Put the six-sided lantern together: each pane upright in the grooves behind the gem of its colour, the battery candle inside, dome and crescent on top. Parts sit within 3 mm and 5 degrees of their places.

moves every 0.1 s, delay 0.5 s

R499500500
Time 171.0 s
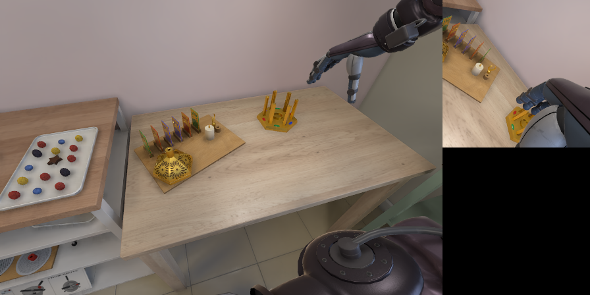C545 R558551344500600500448500586080t513490603i518589604m503590605r489590602l476588586e599524267 E468545

hold
Ri501500500r500491501l500498501
Rm501500500r500464495l502480506
Ri502500500m502500500r502446473l505455497
Rr502456456l506448473
Rl503467461
Rl502489470
Rl500500486
Rt500501500i500499500m500499500r500501495l501501495
R498500500t500512501i500485501m500488500r500501496
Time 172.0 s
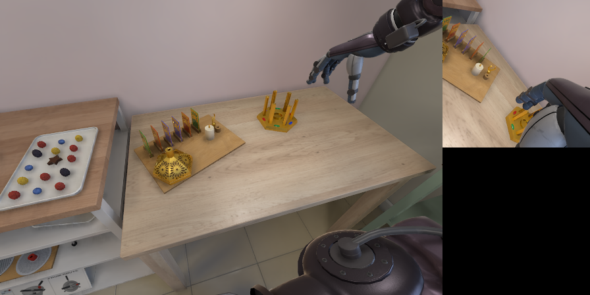C545 R558551344500600500448500586080t513490603i519589604m505590605r490543588l479554589e599524267 E468545

R497501501
R497501501t500514501i500487500m500488500
Rt500512500i500489500m500488500
Rt500513500i500488500m500488500
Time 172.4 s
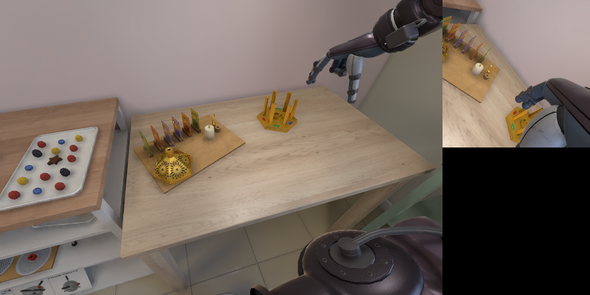C545 R558551344500600500448500586080t513489603i520589604m505590605r491533559l482532553e599524267 E468545

Rt500513500i500488500m500488500
Rt500512500i500488500m500488500
Rt500510500i500495500m500488500
R498499500t500503500i500495500m500495500
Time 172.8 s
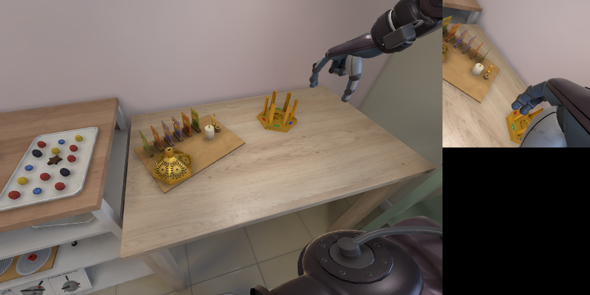C545 R558552345500600500448500586062t513502604i520574605m505578605r491534556l482533550e599524268 E468545

R497499500t500503500m500496500
Rt500503499m500498499
Rt501513496i499494498m500493497r500500498l500500498
Rt500505499i500497499m500497499r500500499l500500499
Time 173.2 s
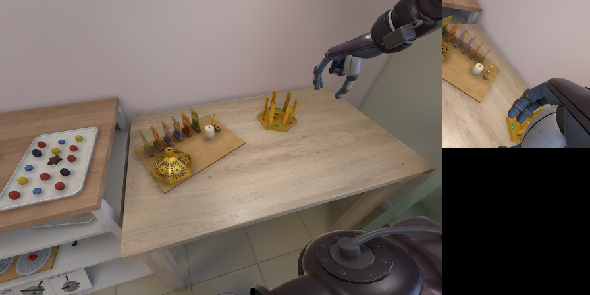C545 R558552345500600500448500586032t513517605i520560605m505563605r491534556l482533550e599524268 E468545

Rt501509498i499494499m500495499r500500498l500500498
R499499500t500498501i500501501m500501501r500500501l500500501
R499494500t499495502i501504501m500503501e500495500
R499486500t499493502e500487500
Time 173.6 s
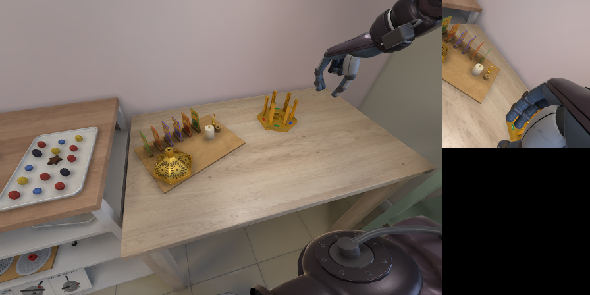C545 R557551345500600500448500586020t513522605i520555605m505556605r491534556l482533550e599523268 E468545

R498479500e500481501
R498475499e500479501
R499476500e500479501
R499477500e500479501
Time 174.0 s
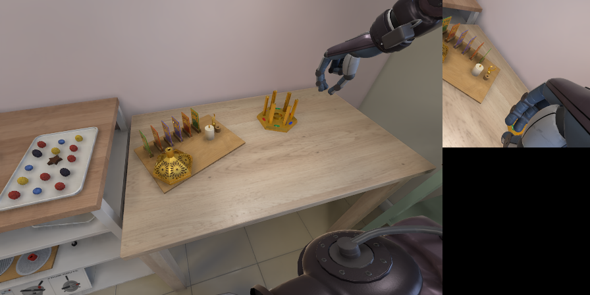C545 R557551345500600500448500586008t513530603i519551605m505551604r491533555l482533549e599523268 E468545

R499479500e500480500
R498484500e501482500
R498492500e501487499
Re501496499
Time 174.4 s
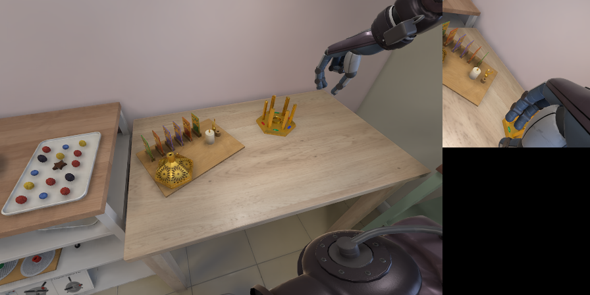C545 R557550345500600500448500586018t512524604i520555605m505554605r491534556l482533550e599522268 E468545

hold
R499499500
hold
hold
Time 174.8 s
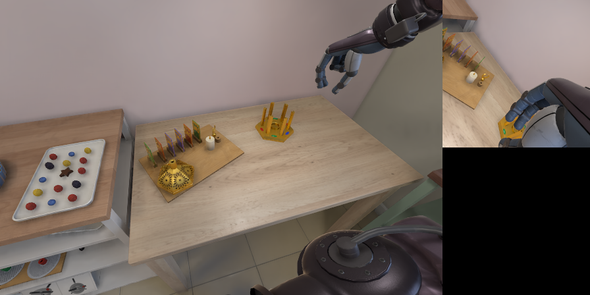C545 R557550345500600500448500586018t512524604i520555605m505554605r491534556l482533550e599523268 E468545

B504497498
B511492492
B520485486
B529478480
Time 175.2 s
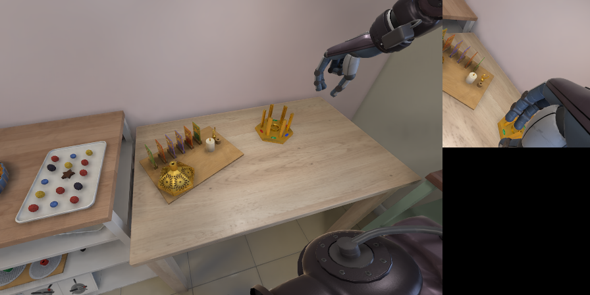C545 R557551345500600500448500586018t512524604i520555605m505554605r491534556l482533550e599523268 E468545

B537472475
B543467471
B547463468
B550461466
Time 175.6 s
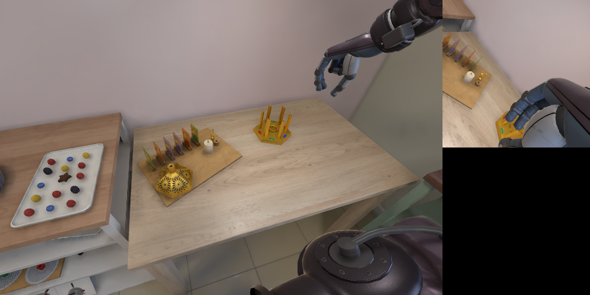C545 R557551345500600501448499586018t512524604i520555605m505554605r491534556l482533550e599524270 E468545

B550461465
B550461465
B547463467
B543466470
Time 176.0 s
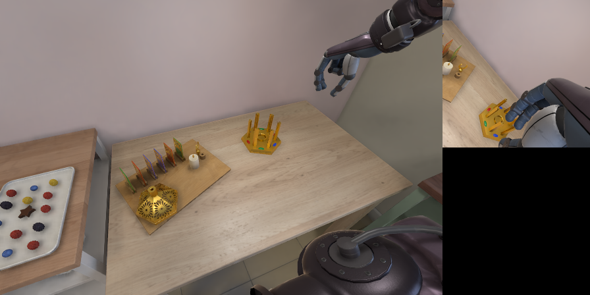C545 R557551345500600500448500586018t512524604i520555605m505554605r491534556l482533550e598524267 E468545

B538471474
B532476478
B524482484
B515489490
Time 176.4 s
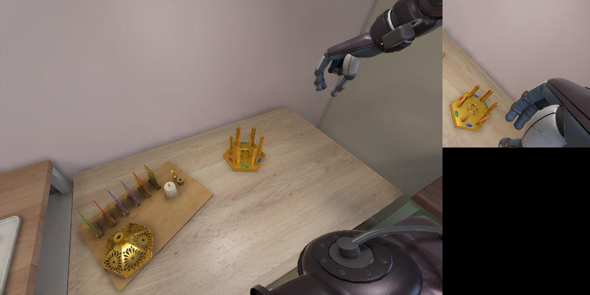C545 R557551345500600500448500586018t512524604i520555605m505554605r491534556l482533550e598523265 E468545

B506496496
hold
hold
hold
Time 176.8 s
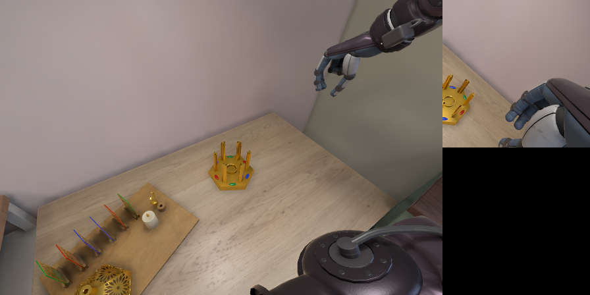C545 R557552345500600500448500586018t512524604i520555605m505554605r491534556l482533550e598523266 E468545

hold
hold
hold
hold
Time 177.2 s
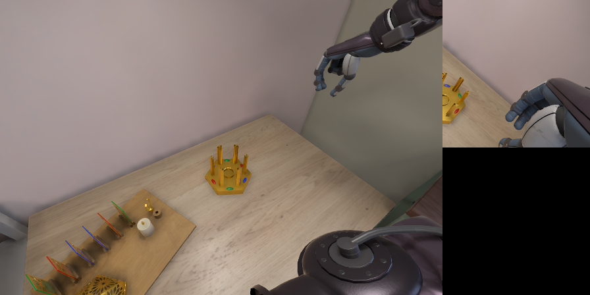C545 R557551345500600500448500586018t512524604i520555605m505554605r491534556l482533550e599523268 E468545

E502501
E519506
E548516
E580527
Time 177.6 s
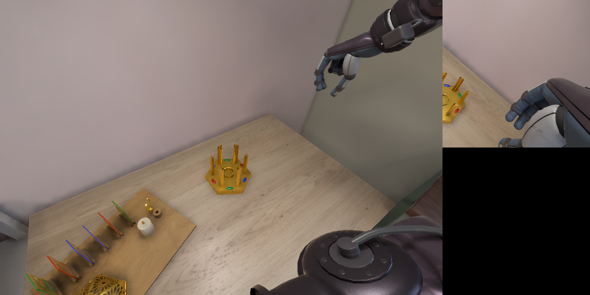C545 R557551345500600500448500586018t512524604i520555605m505554605r491534556l482533550e599523268 E468545

E599534
E599533
E578526
hold
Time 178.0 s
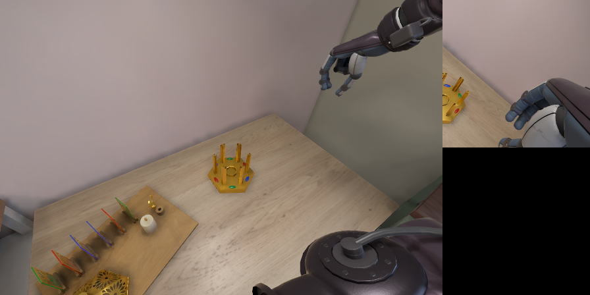C546 R562551342500600500452500588018t512524604i520555605m505554605r491534556l482533550e600523264 E471546

hold
hold
hold
hold
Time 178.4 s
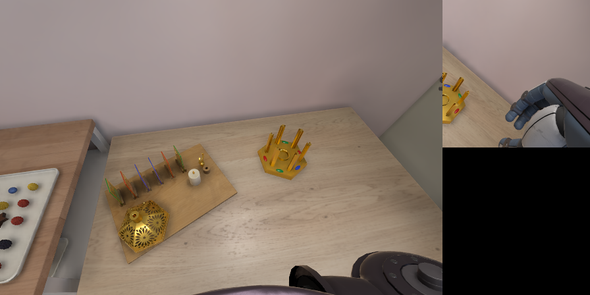C554 R601548310500600500490500599018t512524604i520555605m505554605r491534556l482533550e605520223 E494554

hold
hold
R493503503500497500500
R485507506500494500500
R475511509500490500500
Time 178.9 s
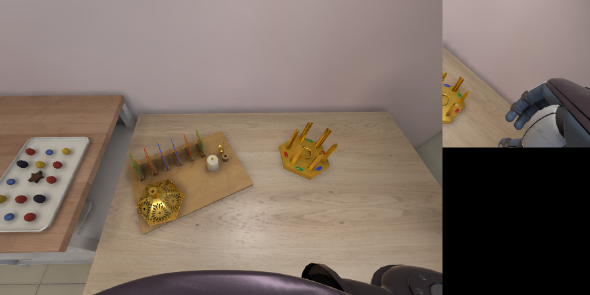C556 R609548299500600500501500600018t512524604i520555605m505554605r491534556l482533550e604520212 E500556

R467516512500486500500
R461519515500484501500
R458520516500482501500
R456521516501481501500
R456521516501482501500
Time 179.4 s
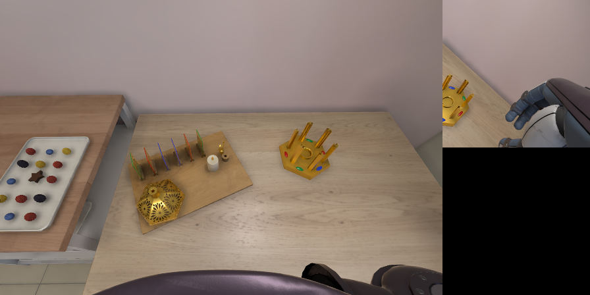C556 R605550300500600500495500600018t512524604i520555605m505554605r491534556l482533550e605521212 E500556

R456521516500482501500
R457520516500482501500e511537542
R466516513500485501500e506553543
R475513510500489501500e501571547
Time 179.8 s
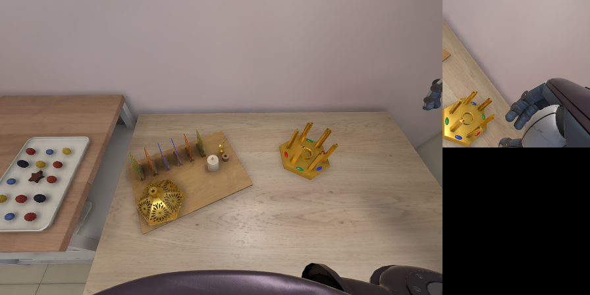C556 R588558307499600500470500595018t512524604i520555605m505554605r491534556l482533550e609526220 E500556

R479510508501491501500
R475509510501490500500e491532534
R467514511500487500500e489520533
R459519514500484500500e487516535
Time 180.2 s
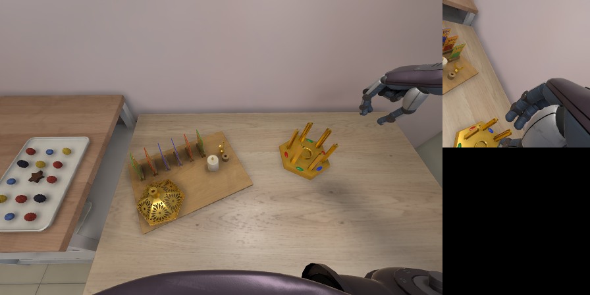C556 R570567313498600500445499584018t512524604i520555605m505554605r491534556l482533550e614538236 E500556

R456521516501482501500e485512535
R457520516501482501500e485507532
R457521515500481501500e483504533
R457521514500481501500e482500532
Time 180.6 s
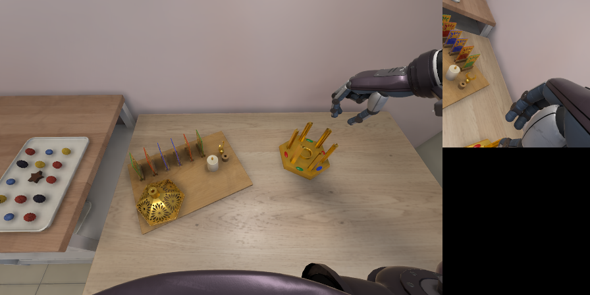C556 R560572317497600500433498574018t512524604i520555605m505555605r491534556l482533550e612561253 E500556

R457521515501482501500e479500532
R457520515501482501500e477498532
R457521515501482501500e473500532
R457521515501482501500e469505531
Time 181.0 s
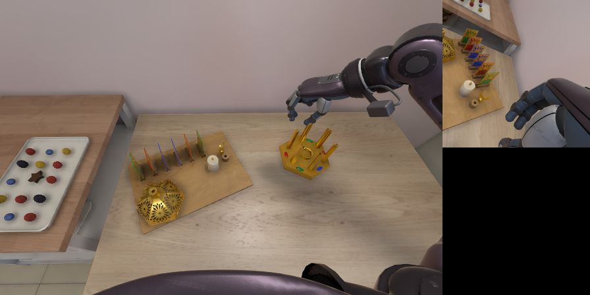C556 R541581324497600500415497553018t512524604i520555605m505555605r491534556l482533550e606566269 E500556

R457520515501482501500e466504530
R458520514501482501500e463505528
R458520514501482501500e459507526
R457520514501482501500e456503525
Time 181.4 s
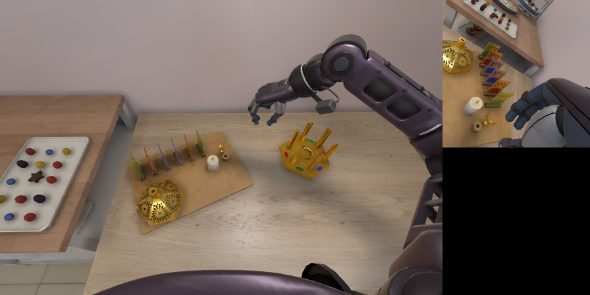C556 R521592332496600499403497524018t512524604i520555605m505555605r491534556l482533550e594566288 E500556

R459520514501482501500e454499523
R462519513501483500500e454496519
R467517510501484500500e455497515
R473516509501486501500e459497511
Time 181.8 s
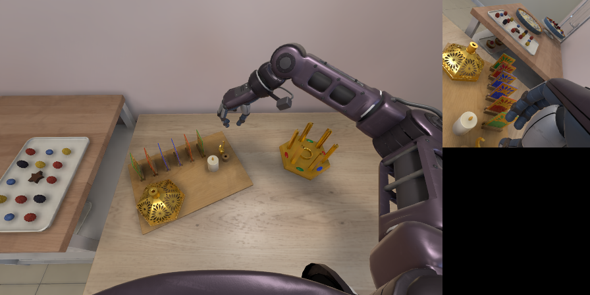C556 R505600338495600499400495500018t512524604i520555605m505555605r491534556l482533550e582568298 E500556

R481515506501490501500e470495507
R487512504501494500500e480495503
R494506502
R498502499
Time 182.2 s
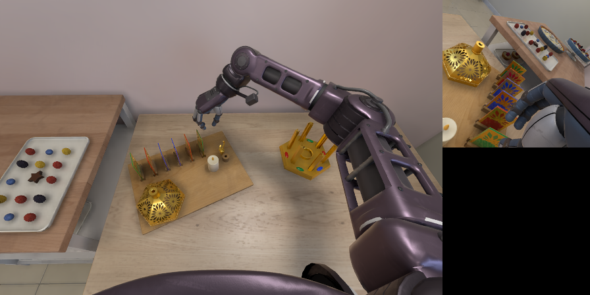C556 R488609344495600497404495473018t512524604i520555605m505555605r491534556l482533550e562568308 E500556

hold
hold
hold
hold
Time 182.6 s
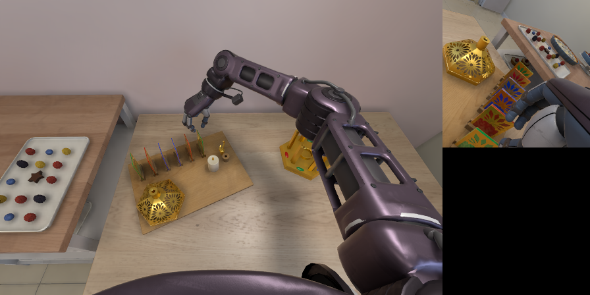C556 R481615347495600497408494460018t512524604i520555605m505555605r491534556l482533550e547566312 E500556

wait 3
R500506498
R500513498
R500518498500499500500
R500519498
R500518498
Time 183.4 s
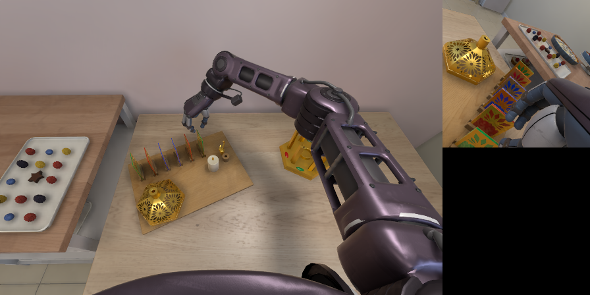C556 R480615347495600498408494460018t512524604i520555605m505555605r491534556l482533550e547566312 E500556

R499515498500500501500t500505500i500495500m500496500
R499510499
Rt500505500i500495500m500496500
Rt500505500i500494500m500496500
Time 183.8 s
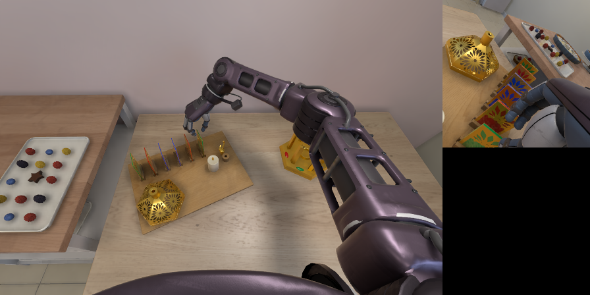C556 R481620347495600497409494460018t512524604i520555605m505555605r491534556l482533550e546569311 E500556

R500500499t500505500i500495500m500496500
Rt500505500i499494500m500496500
Rt500505500i499495500m500496500
R499498499t500500499i499499499m500496500
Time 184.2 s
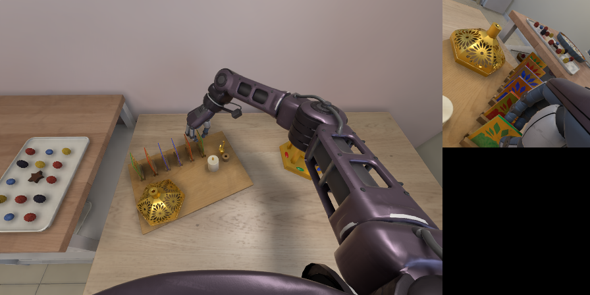C556 R481627347494600497409493459012t512527605i520552605m505552605r491534556l482533550e545573310 E500556

R499492499t500500499m500497500
R499484499t501507498i499495499m500499499
R499475499500505500500t501513496i499494498m500498498r500500498l500500498
R499468499500511500500t502516495i499492497m500496497l501500498e519481502
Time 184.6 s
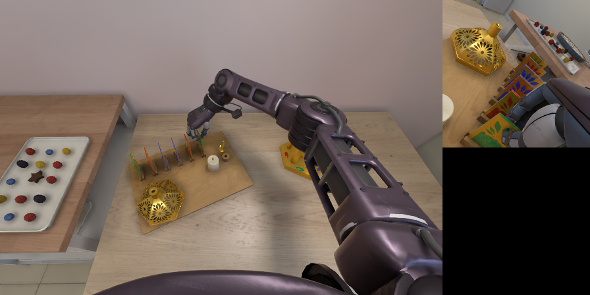C556 R481627347494600497409493459002t513532605i520546606m505547605r491534556l482533550e545574310 E500556

R501467499500515500500t501514495r500500497
R502470499500517500500i499495498m499494497l501500498
R504473499500518500500t503514495i499497499r500500498
R507475499500519500500r500500498l500500498
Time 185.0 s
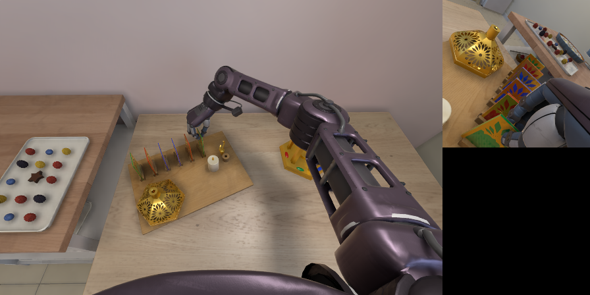C556 R481624346494600497409493459001t512531605i520545606m505545606r491534556l482533550e546572310 E500556

R511478500500519500500
R515482500500518500500r500500498l500500498
R518485500500518500500e525483492
R520488501500518500500t504514495i499496498r500500498l500501498e524483491
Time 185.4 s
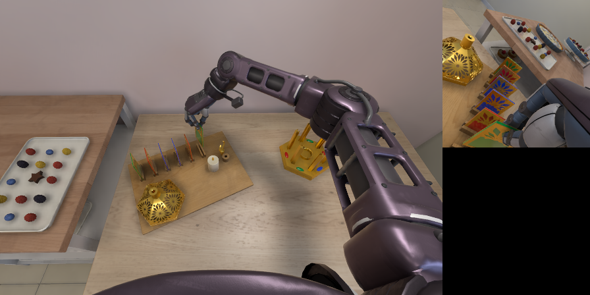C556 R481611347494600499402494479000t511533605i520541605m506546605r492533553l482533548e555564311 E500556

R523491501500518500500e525485489
R526494501500519500500e526488487
R529496500500519499500r500501499l500501499
R530498501500518499500
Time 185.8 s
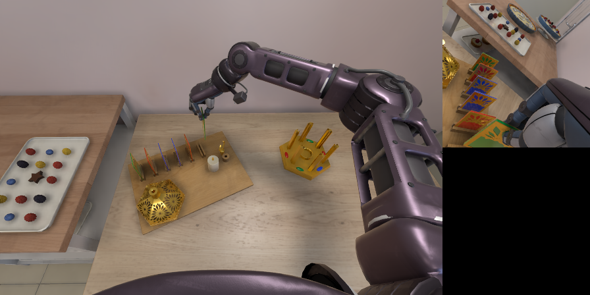C556 R486601347494600501400494507000t511533605i520542606m505546605r492533551l482533546e566557308 E500556

R531498502500518500500
R531499501500518500500
R531498501500519500500m500494497r500501499
R531498501500519499500
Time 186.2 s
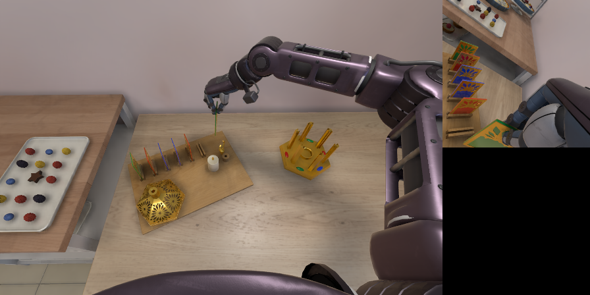C556 R498597348494600503408493538000t512533605i520542605m505546605r492533549l482534544e580550302 E500556

R531498502500518499500
R531498502500518500500
R531498501500519500500
R531499501500519499500e513497485
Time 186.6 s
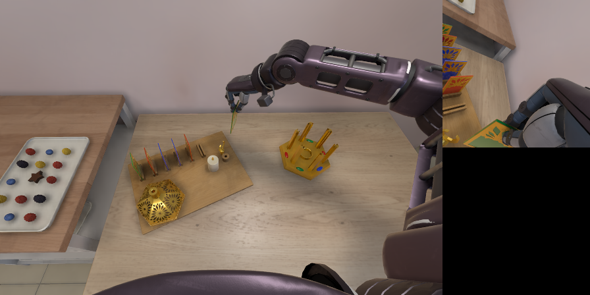C556 R511596348495600504419493559000t512533605i520542605m505546605r492534548l482535543e587549296 E500556

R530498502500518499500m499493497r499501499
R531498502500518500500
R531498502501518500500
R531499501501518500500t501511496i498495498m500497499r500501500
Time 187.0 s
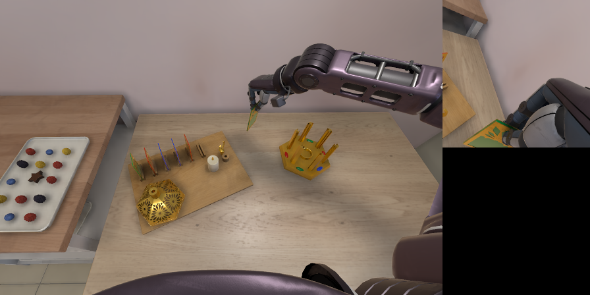C556 R525596349496600506439493579000t512533605i520542605m506546605r492535547l482535543e595548289 E500556

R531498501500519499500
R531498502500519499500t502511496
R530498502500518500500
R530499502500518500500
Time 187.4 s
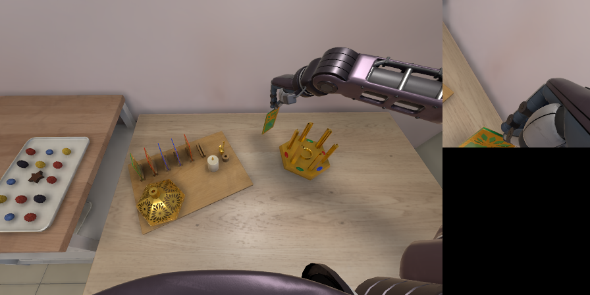C556 R541595351498600507467493594000t512536604i520541605m505542604r491536547l482535543e601548281 E500556

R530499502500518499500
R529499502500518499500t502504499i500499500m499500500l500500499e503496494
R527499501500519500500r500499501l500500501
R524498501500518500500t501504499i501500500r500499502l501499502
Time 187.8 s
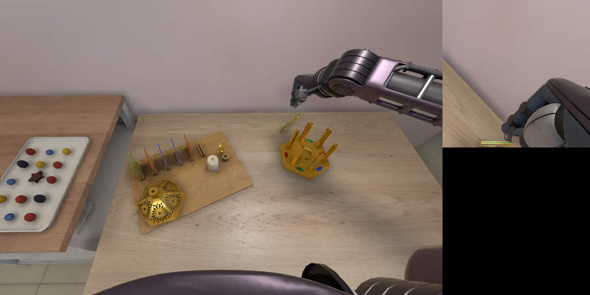C556 R553595351500600507491493599000t511536604i519540605m505543604r491536547l482535543e604549277 E500556

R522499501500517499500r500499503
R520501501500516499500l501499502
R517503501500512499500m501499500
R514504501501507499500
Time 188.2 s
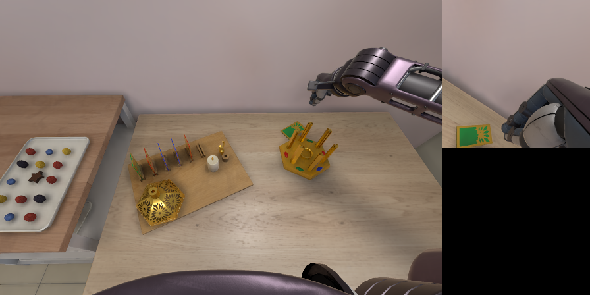C556 R567594352502600507519493598000t511536604i519540605m505543604r491536547l482535543e606548274 E500556

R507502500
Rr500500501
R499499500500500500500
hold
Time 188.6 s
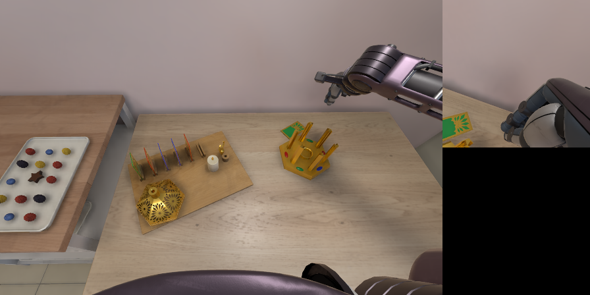C556 R577594353504600506543493590000t512536604i520541605m505544605r491535550l482534545e606548273 E500556

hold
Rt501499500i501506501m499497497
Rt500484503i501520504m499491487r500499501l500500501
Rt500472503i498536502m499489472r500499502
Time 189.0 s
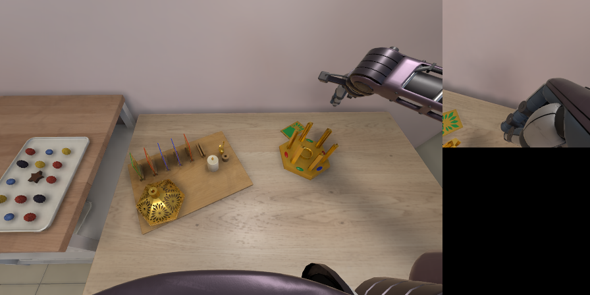C556 R581595353505600507549492587000t512536604i520541605m506544605r491535550l482534546e606549273 E500556

Rt500460499i495538499m501494466r500498503l500499503
Rt501468497i494528497m501501472r500499504l500499503
Rt501479496i496519496r500500502
Ri496511496r500500501
Rm500501498
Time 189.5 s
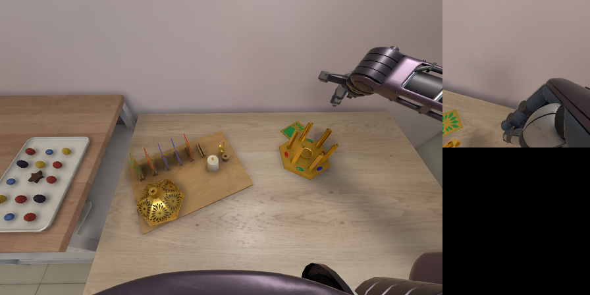C556 R581595353505600507549492587000t512533605i521546607m504540601r492535551l482534546e606549273 E500556

Ri498502499r500500501
B503496505
B510485517
B518472531
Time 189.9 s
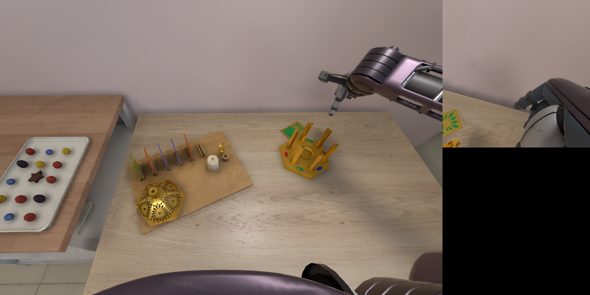C556 R581595353505600507549492587056t513492604i515586605m505536564r492533555l482533549e606549273 E500556

B523465539
B523466538
B517474528
B508488514
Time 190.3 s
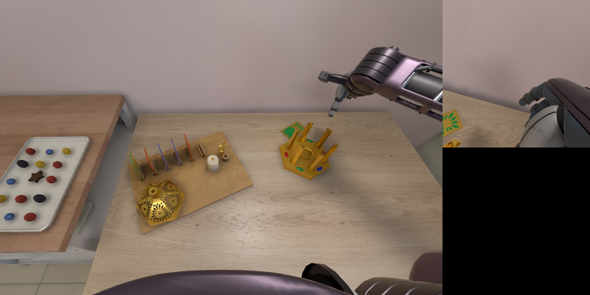C556 R582595353505600507549492587060t513490603i513589604m505536562r492533556l482533549e607549273 E500556

hold
hold
R499499498
hold
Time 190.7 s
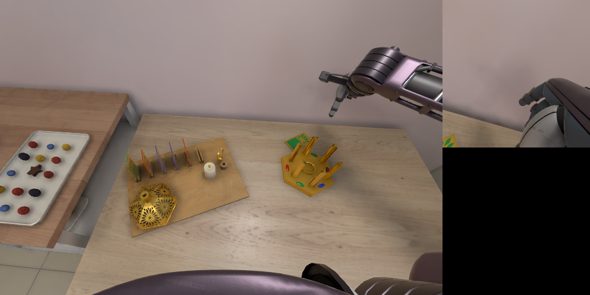C556 R581596353504600507549492587060t513490603i513589604m505536562r492533556l482533549e605549272 E500556

hold
hold
hold
hold
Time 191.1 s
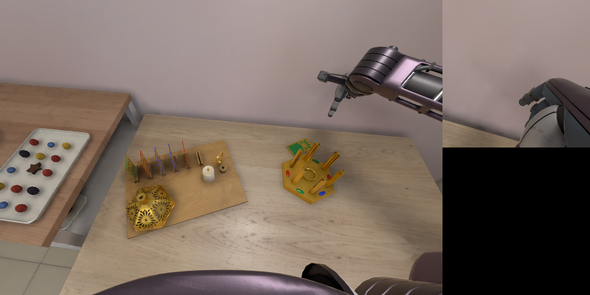C556 R581595353505600507549492587060t513490603i513589604m505536562r492533556l482533549e606549273 E500556

R499503499e500505500
R500511500e500511499
R500519500e500519499
R499523500e500525499
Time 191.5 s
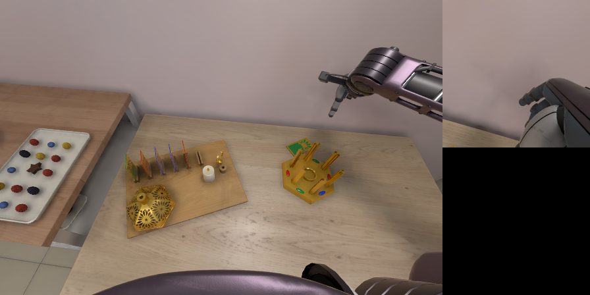C556 R581596353504600507549492587060t513490603i513589604m505536562r492533556l482533549e606549273 E500556

R499527499e500526499
R499529499e500526499
R499525499e500524499
R499521499e500522499
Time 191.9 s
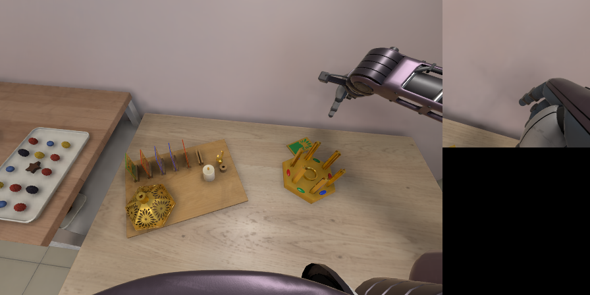C556 R582596353505600507549492587060t513490603i513589604m505536562r492533556l482533549e606549273 E500556

R499517499e500521499
R499511500e500517500
R499503500e500507500
hold
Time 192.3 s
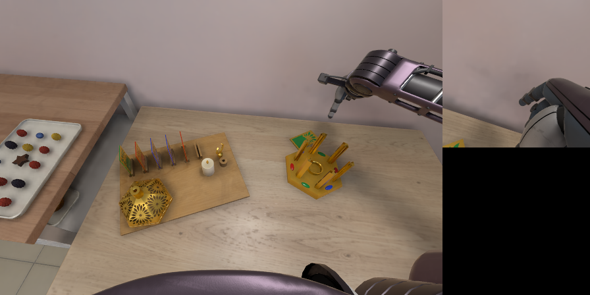C556 R582597353504600507549492587060t513490603i513589604m505536562r492533556l482533549e606549273 E500556

hold
hold
hold
R501502501500496502500t500509501i500490502
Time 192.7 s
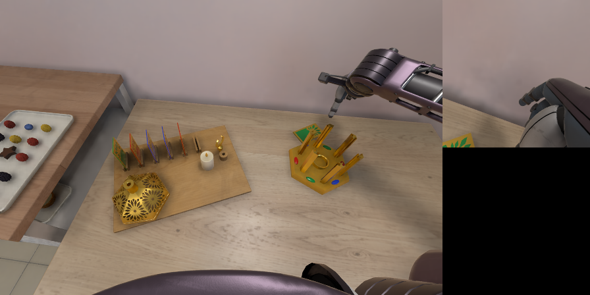C556 R582595353505600507549492587060t513490603i513589604m505536562r492533556l482533549e606549273 E500556

R503505503499492505500t500511501
R504509503499489508500t500507501i500491501
R504512504499486509500t500503500i500498500
R504512504499485509500t500505501i500495501r500500499
